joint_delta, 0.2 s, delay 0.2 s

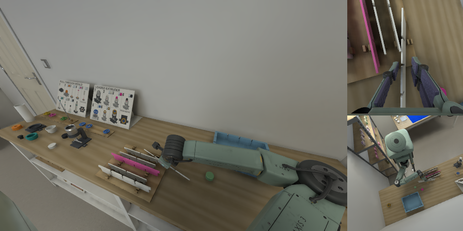R joints 38 95 -84 142 -106 74 23, 550 254 860, 31 36 -88, 95 -14 28, 31. Torso joints 617. Base. Camera 235 42 1369, 75 40 -53, 47 -88 0

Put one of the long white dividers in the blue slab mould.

R491492476492475493503500 B500500500
